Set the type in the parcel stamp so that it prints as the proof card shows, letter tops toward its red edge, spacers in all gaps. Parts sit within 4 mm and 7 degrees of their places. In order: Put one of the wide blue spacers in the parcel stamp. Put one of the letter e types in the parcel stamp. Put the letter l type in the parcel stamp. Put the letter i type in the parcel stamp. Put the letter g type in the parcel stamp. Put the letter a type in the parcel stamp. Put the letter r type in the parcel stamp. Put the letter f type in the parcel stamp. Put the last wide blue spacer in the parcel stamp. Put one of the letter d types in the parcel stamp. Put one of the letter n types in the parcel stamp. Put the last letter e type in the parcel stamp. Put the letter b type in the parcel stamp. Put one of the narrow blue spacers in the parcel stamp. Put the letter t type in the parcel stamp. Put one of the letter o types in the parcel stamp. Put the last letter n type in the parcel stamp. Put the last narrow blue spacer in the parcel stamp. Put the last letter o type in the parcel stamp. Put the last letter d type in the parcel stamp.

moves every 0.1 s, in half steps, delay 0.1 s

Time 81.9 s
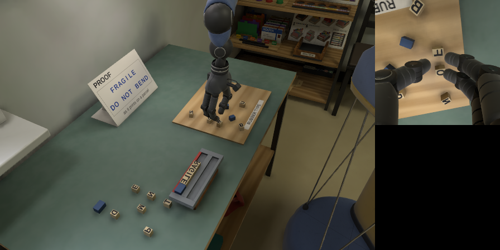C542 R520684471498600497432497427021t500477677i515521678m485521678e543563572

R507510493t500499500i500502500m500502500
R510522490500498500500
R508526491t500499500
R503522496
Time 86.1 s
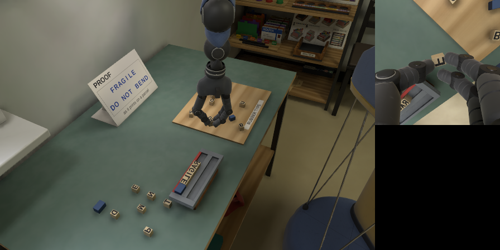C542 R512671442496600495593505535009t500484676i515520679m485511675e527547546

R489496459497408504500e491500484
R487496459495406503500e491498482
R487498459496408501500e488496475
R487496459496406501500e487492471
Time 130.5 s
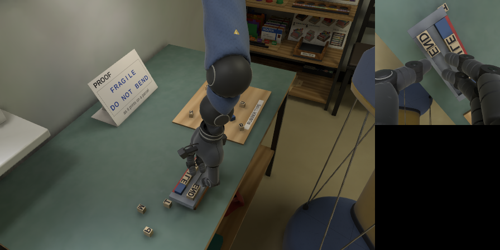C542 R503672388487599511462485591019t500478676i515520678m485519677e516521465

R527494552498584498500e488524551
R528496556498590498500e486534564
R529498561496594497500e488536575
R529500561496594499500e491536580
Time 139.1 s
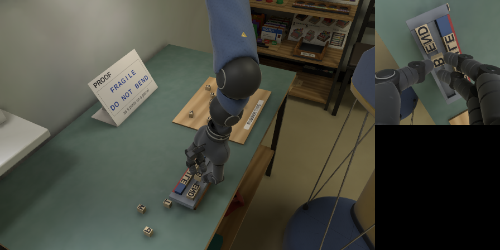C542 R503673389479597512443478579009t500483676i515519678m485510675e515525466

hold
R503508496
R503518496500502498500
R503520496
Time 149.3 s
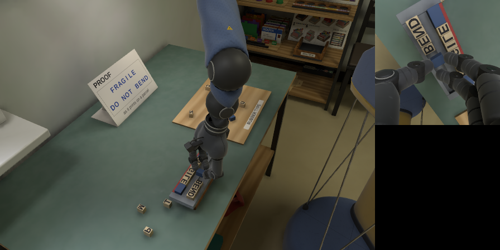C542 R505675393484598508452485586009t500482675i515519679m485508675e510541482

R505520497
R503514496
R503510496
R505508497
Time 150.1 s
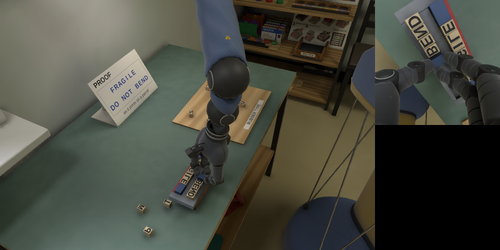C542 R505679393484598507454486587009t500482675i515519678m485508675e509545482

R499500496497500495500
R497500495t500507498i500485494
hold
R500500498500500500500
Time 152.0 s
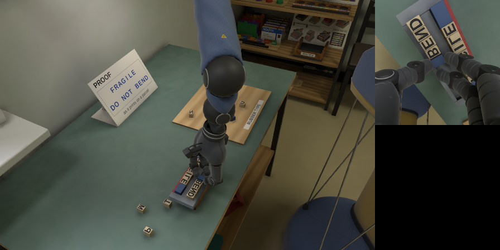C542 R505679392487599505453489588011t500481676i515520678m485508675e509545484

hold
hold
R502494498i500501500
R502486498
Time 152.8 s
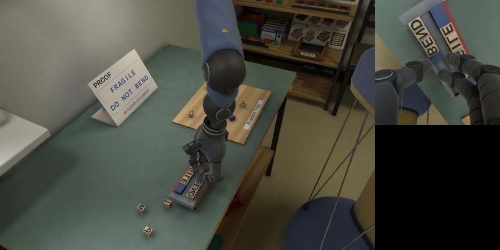C542 R504674392487599506454489588016t500479676i515521678m485514676e510542484

R444486475497520493500m500505502
R424494469495526493500t500499500
R409496464495530493500
R406502462493532493500
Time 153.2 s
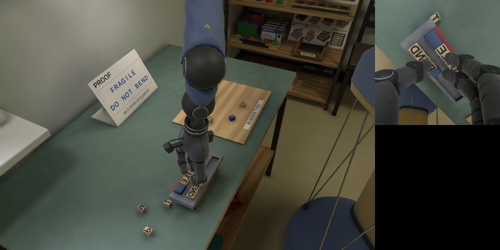C542 R493672387492600505466493594019t500479677i515521678m485519678e509544482

R417524466493530493500m500501500
R434544473493528495500e492552468
R462556485494522497500
R485554493496516499500
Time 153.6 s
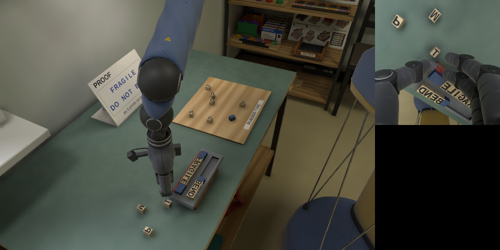C542 R476677381500600502487498599020t500478677i515521678m485520678e508552476

R498540498
R500522498
R502508498
hold
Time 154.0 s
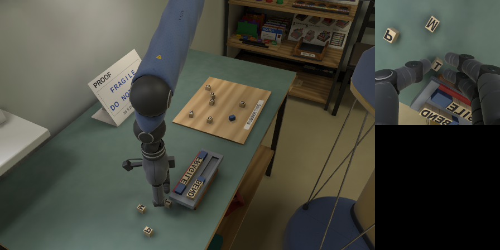C542 R473686380501600500494500600020t500478677i515521678m485520678e507559475

hold
R507512497t500498500i500502500m500502500
R509528496
R511532496
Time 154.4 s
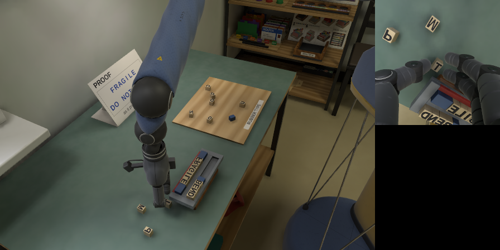C542 R474689380500600500494500600022t500477677i515521678m485521678e507561474

R511526494
R511516494
R507508493
R500500490
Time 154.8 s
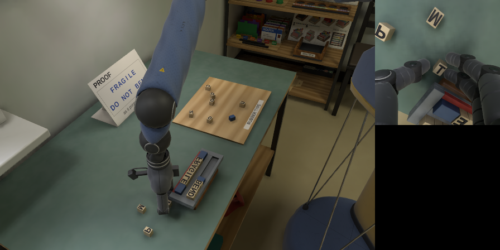C542 R476694378500600500494500600024t500476677i515522678m485522678e507564473

R495498485
R492498480
R492498476
R490498476
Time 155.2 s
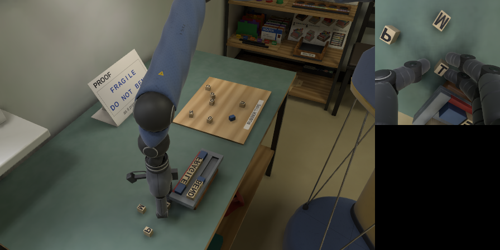C542 R474694375500600500494500600024t500476677i515522678m485522678e507565469

R490498478
R494496487
hold
R502488502
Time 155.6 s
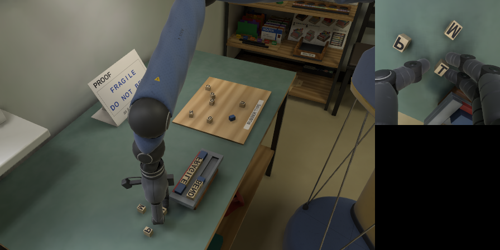C542 R472694372501600500494500600024t500476677i515522678m485522678e507565466

R501480504500494502500
R505472507500468502500
R511470508500438500500
R517478509504422503500
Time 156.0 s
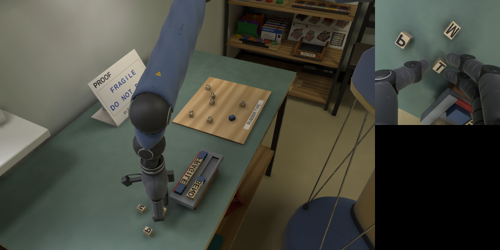C542 R472691373500600500484500599024t500476677i515522678m485522678e507562467

R519488510505424505500
R515496507503452505500
R506496503502482502500
hold
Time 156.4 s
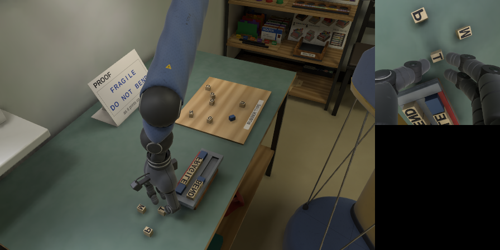C542 R475688375496600501439497579024t500476677i515522678m485522678e508553467

hold
R501502496500504498500
R499506496500508500500
R500514498
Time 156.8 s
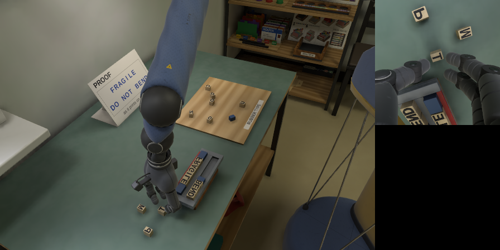C542 R475688375497600502439497579024t500476677i515522678m485522678e508553467

R500518498
R502518498
R502510498
R502504500
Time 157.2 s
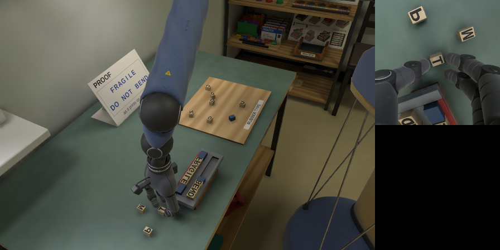C542 R475692375497600502441497581024t500476677i515522678m485522678e508556466

Re501498496
hold
hold
Rt500504500i500496500m500496500
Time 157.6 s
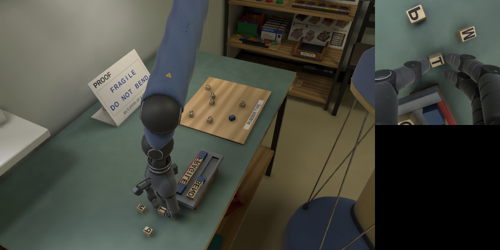C542 R475693375497600502441497581024t500476677i515522678m485522678e508556466

Rt500505500i500495500m500495500
Rt500505500i500495500
Rt500502500i500499500m500499500
Rt500504498i500496498m500498499
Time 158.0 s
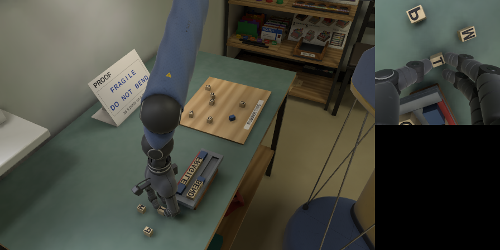C542 R475693375497600502441497581017t500480677i515519679m485518678e508556466

Rt500508496i500493497m500495498
R500496498t500511495i500490496m500493497
R498490498
R496482497t500508497i500489496
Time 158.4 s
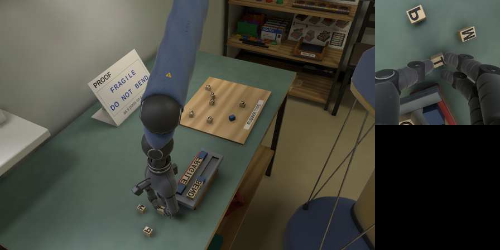C542 R474693375497600502441497581012t500483675i515519678m485514676e508556466

R493472497
R493462497m500499500
R496450499
R500442500
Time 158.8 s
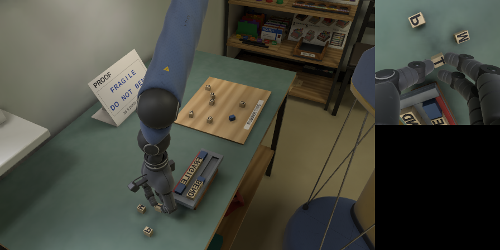C542 R473688374497600502441497581010t500483675i515520678m485511675e508553466

R504440501502500502500
R512446502503500505500
R533450517505500507500
R557456533506500509500
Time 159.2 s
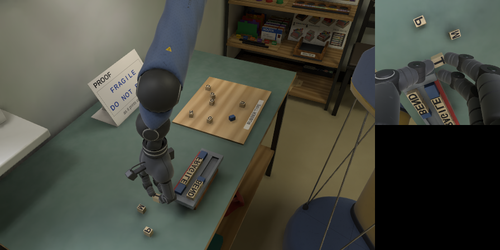C542 R474675375494600503441494581010t500483675i515520678m485510675e510542469

R580472550508500512500
R597490559510500514500
R596500561508500512500
R591500556508502510500
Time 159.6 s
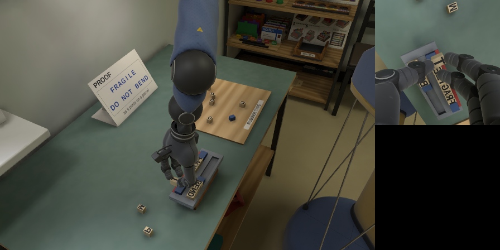C542 R488670385485599507442486580010t500483675i515520678m485510675e511537476

R576506547507502507500e502490509
R560510536505500505500e502494502
R537514521504500503500
R519514510
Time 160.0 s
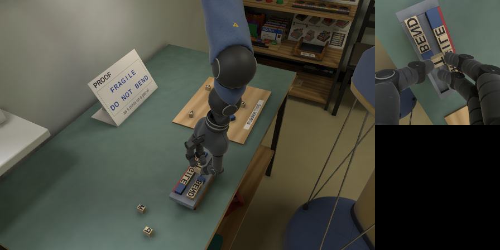C542 R504672396479597511443479580010t500483675i515520678m485510675e511534479

Rt500507498i500487496
hold
R502498498
hold
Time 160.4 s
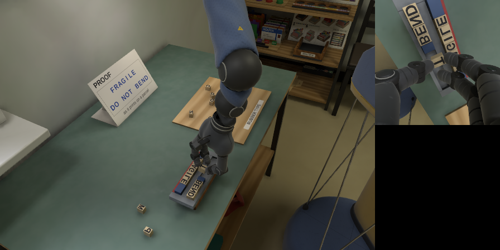C542 R506674397478597512444478580010t500483676i515519678m485510675e511535479

hold
hold
R503506494498502500500
R506514491496506497500
R505516493
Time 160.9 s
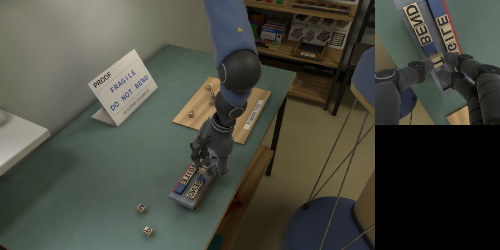C542 R507675397480597511445479581010t500483676i515519678m485510675e511537479

R503514494
R503510496
R505508497
R505506497
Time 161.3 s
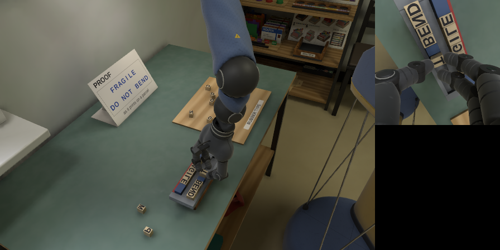C542 R507678396480597511445480581010t500483676i515519678m485510675e510539478

R505504497
R500502498496500497500
R498500498495500493500
R498500500496500491500
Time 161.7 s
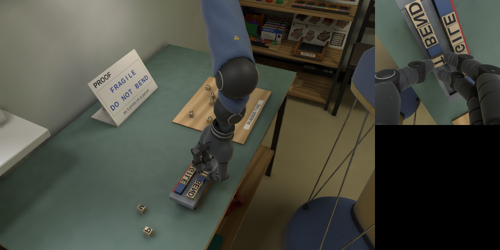C542 R507679396482598509445483582010t500483676i515519678m485510675e510540481

R496500497497500493500
hold
R501500496498500498500
R502500498t500508498i500486495m500499500
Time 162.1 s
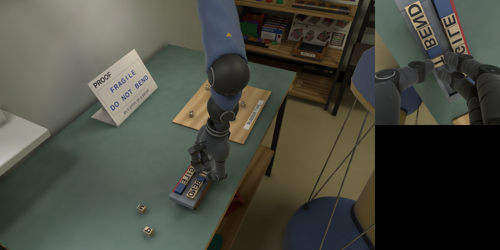C542 R507679396486599507444486582009t500483676i515519678m485510675e510541483

hold
Rt500506498i500490496
Rt500502499i500496499
Rt500499500i500501500m500502500
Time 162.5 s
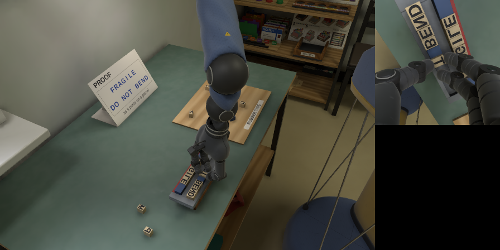C542 R507679395486599506444487582009t500483676i515520678m485510675e510541484

Rt500497500i500502500m500503500
Rm500503500
hold
R502498498
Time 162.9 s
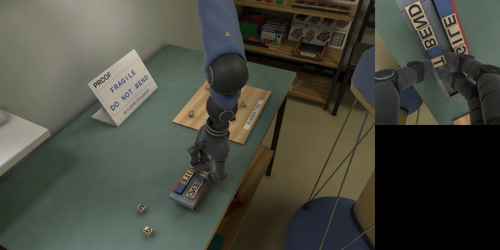C542 R507679396486599507444487582013t500481675i515521678m485512675e510541484

R502494498
R502486498
R502474498i500501500
R504464501
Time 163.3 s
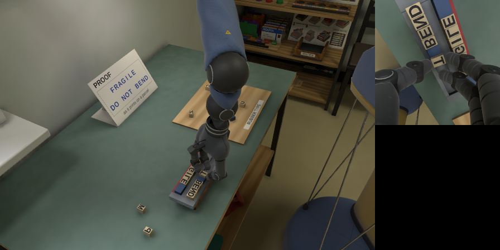C542 R507677396486599507444487582015t500480676i515522678m485513675e510540484

R505466517500504500500m500502500
R507476536500506500500t500499501i500499500m500504502
R508486563500508498500m500506503
R511494581500512498500t500499500m500505502e511494581
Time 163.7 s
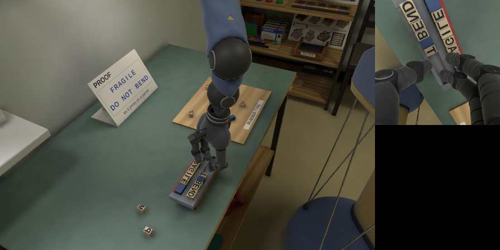C542 R508672401486599507447487584017t500479676i515522678m485515676e511537489

R513498600498514498500t500499500i500499500m500504501e516500597
R515498611499516496500e521502612
R515496615499516496500
R515498615499516496500
